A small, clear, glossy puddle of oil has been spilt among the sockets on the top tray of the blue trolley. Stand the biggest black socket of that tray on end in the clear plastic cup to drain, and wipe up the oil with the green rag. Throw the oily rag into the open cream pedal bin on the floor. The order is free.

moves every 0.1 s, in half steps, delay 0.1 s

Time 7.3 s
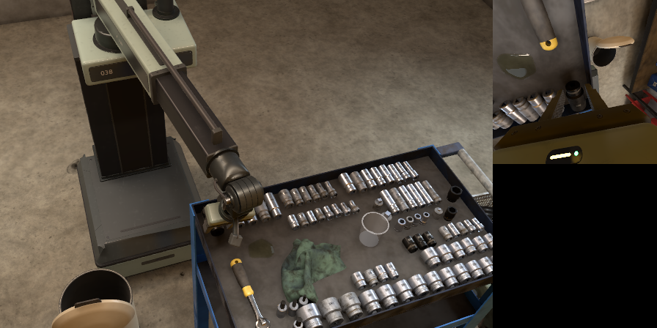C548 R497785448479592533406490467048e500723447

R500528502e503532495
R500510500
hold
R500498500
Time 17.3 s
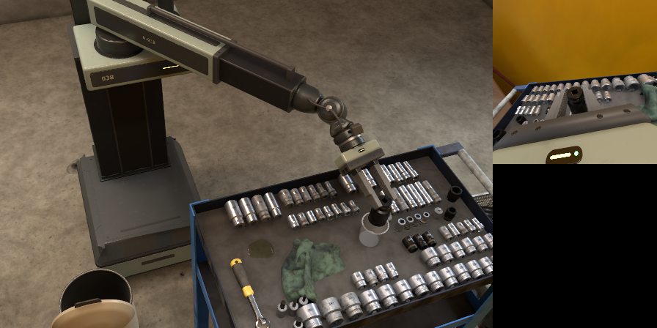C548 R599752446547539421414500449035e547726513

hold
hold
R498502502
R498514502e500518502
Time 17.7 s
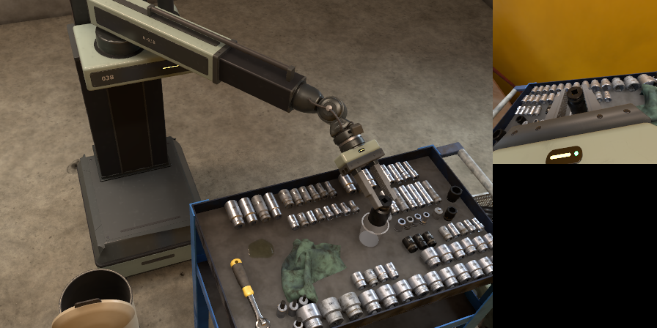C548 R599752446547539421414500449035e546726513

R500530502e500532502
R500544500e502542500
R500552500e502544498
R498552502e502544498
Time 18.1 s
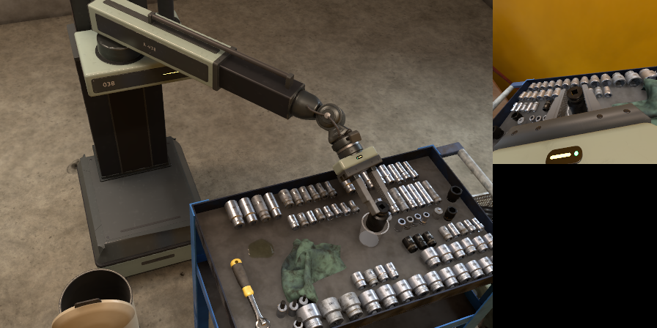C548 R599761446547540421414500449035e547734513

R500548502e500544500
R500540502e500544502
R500526500e499536504
hold
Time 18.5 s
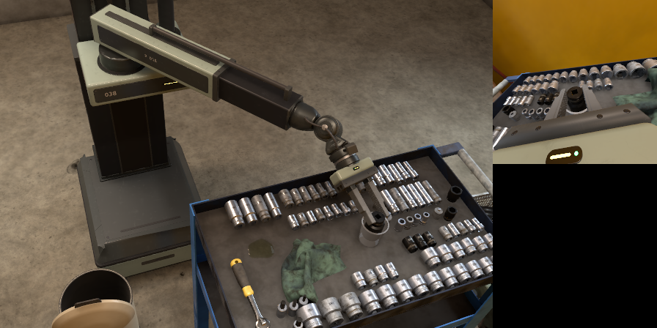C548 R599770446547539421414500449035e547744513

R498496502
hold
hold
hold
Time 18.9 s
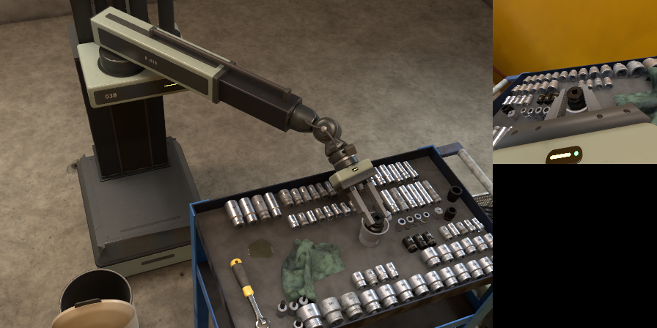C548 R599770446547539421414500449035e546744513

R500498500500500500520
hold
hold
hold
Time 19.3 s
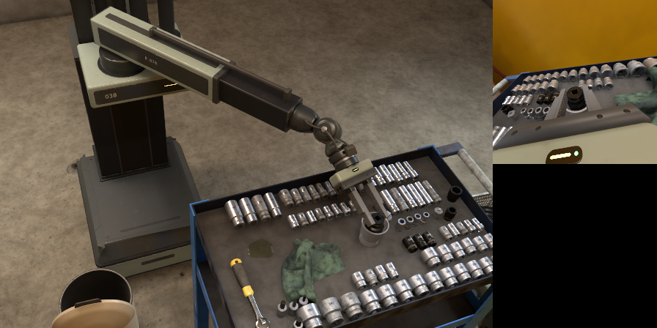C548 R599770446547539421414500449053e547744513

hold
hold
hold
hold
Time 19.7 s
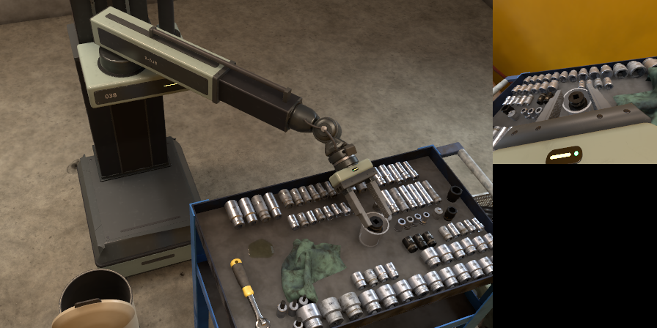C548 R599770446547539421414500449055e546744513

R500498500
R500488500e500488500
R500474500e500474500
R498460500e500462500
